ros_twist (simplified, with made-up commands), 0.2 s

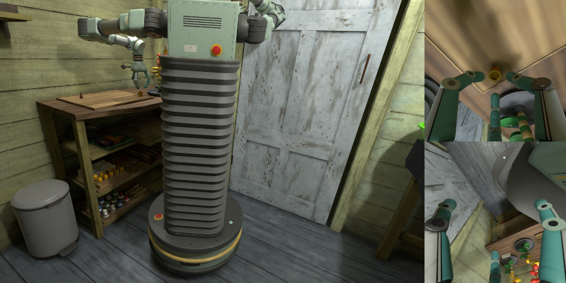R 238 -138 1171, 0 0 -100, 0 100 0, 142, tips 0 -82 147, 71 41 147, -71 41 147. L 375 419 876, 0 0 -100, 54 84 0, 46, tips 0 31 147, 26 -15 146, -27 -16 146. Base. Camera -1017 -82 1117, 92 1 -39, 4 -100 6

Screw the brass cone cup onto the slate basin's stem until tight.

right_twist: {linear: {x: 0.000, y: 0.000, z: 0.000}, angular: {x: 0.00, y: 0.00, z: 0.00}}
right_gripper: {position: 0.142}
right_thumb: {thumb_x: 0.000, thumb_y: 0.000, thumb_z: 0.000}
right_index: {index_x: 0.000, index_y: 0.000, index_z: 0.000}
right_middle: {middle_x: 0.000, middle_y: 0.000, middle_z: 0.000}
left_twist: {linear: {x: 0.001, y: 0.000, z: -0.085}, angular: {x: 0.00, y: 0.00, z: 0.00}}
left_gripper: {position: 0.046}
left_thumb: {thumb_x: 0.000, thumb_y: 0.000, thumb_z: 0.000}
left_index: {index_x: 0.000, index_y: 0.000, index_z: 0.000}
left_middle: {middle_x: 0.000, middle_y: 0.000, middle_z: 0.000}
cmd_vel: {linear: {x: 0.000, y: 0.000}, angular: {z: 0.00}}
